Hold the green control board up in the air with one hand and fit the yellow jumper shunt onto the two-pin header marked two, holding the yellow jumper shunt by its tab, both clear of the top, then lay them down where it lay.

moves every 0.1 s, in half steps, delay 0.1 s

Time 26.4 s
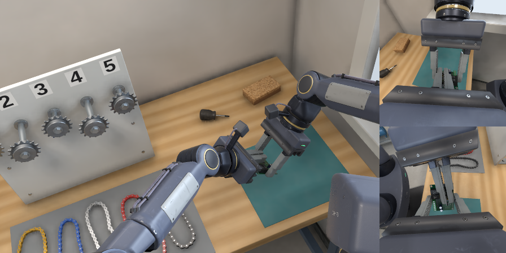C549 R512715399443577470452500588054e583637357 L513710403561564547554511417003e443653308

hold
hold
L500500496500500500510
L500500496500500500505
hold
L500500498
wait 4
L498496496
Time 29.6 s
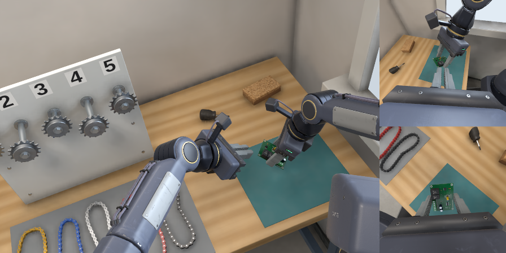C549 R522724414462591519546501589054e585635346 L504698398561564547554511417006e441649297

R534522534484582486500
R534522532483582488500
R535522530481582490500
R535522530479586493500
R533522530476590497500
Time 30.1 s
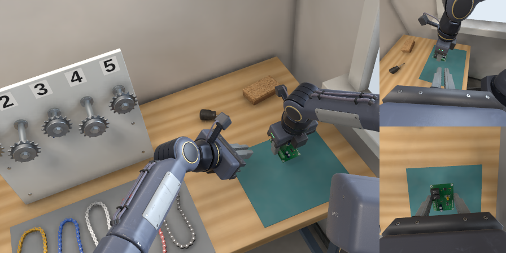C549 R531731424492597522595501531054e583638360 L504698398561564547554511417006e441649297

R531524530476592501500
R525528525479580504500
R522534521485566504500e498524546
R515542512490546503500
R507548505496524503500
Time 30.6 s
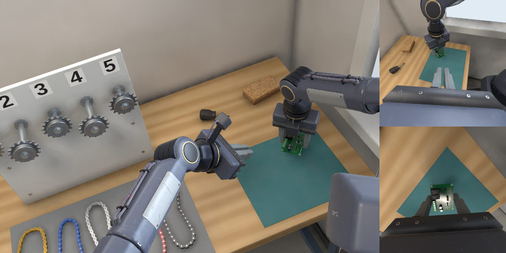C549 R539739432501600503590500456054e581644375 L504698398561564547554511417006e441649297

R502544500500508502500
R500532498
R500522498
R498510498
hold
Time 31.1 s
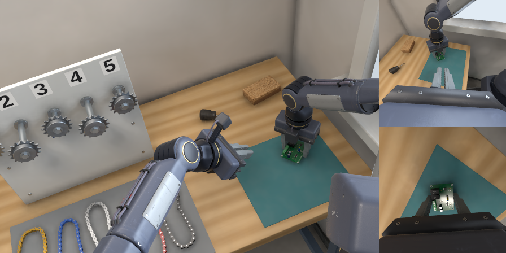C549 R540749433500600500584500446054e580647381 L504698398561564547554511417006e441649297

hold
R500498496
hold
hold
R500498498500500500522
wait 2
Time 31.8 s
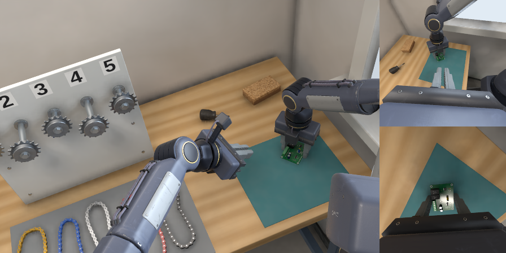C549 R540750433500600500584500446054e580647382 L504698398561564547554511417006e441649297

hold
hold
hold
hold
hold
R500488498
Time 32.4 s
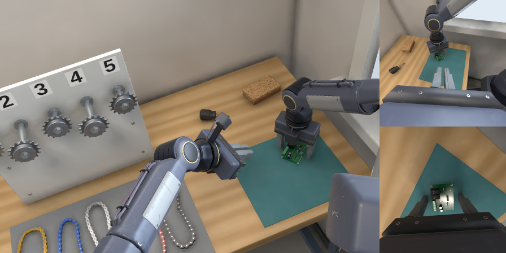C549 R540750433500600500584500446076e580647382 L504698398561564547554511417006e441649297

R500474498
R498452498
R498436496
R500428498
R500432498
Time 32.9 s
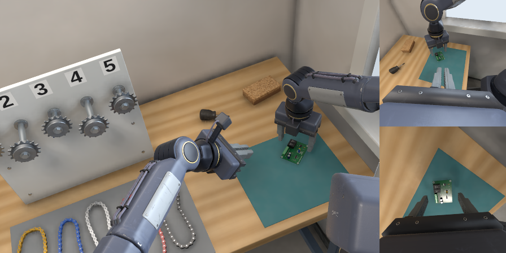C549 R540739433500600500584500446076e580645377 L504698398561564547554511417006e441649297

R500448498
R500466498
R500482498
hold
hold
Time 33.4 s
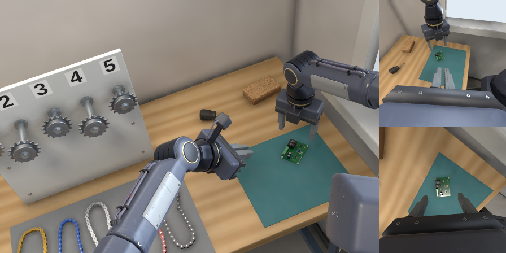C549 R540729433500600500584500446076e581642372 L504698398561564547554511417006e441649297

hold
hold
hold
hold
hold
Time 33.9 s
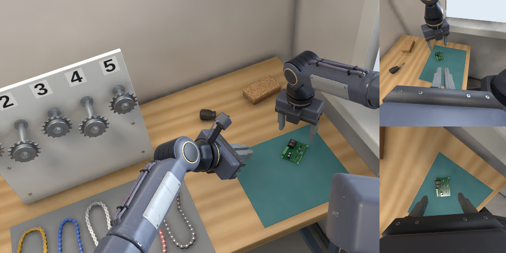C549 R540729433500600500584500446076e581642372 L504698398561564547554511417006e441649297

hold
hold
hold
hold
hold
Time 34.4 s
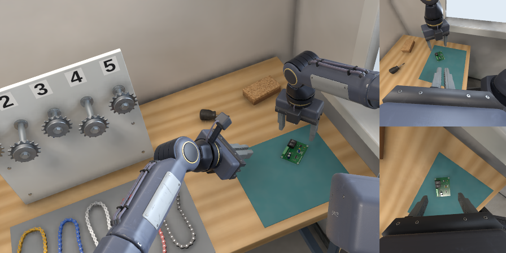C549 R540729433500600500584500446076e581642372 L504698398561564547554511417006e441649297

done
